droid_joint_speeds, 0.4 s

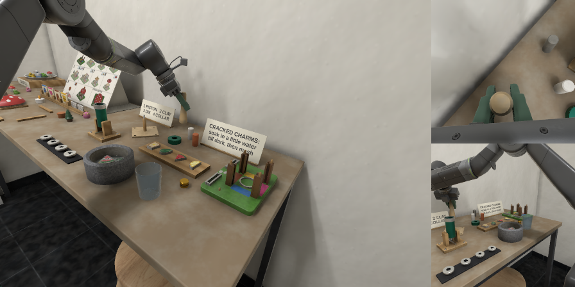R joints -29 62 43 -36 69 -95, 791 201 892, 40 -41 -82, -71 -71 0, 20. Torso joints 350. Base. Camera 192 -328 1114, 77 48 -43, 56 -82 9

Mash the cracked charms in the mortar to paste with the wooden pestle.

[-0.04, -0.48, 0.53, 0.02, -0.16, -0.14, 0.91, 0.000, 0.000, 0.000, 0.000]
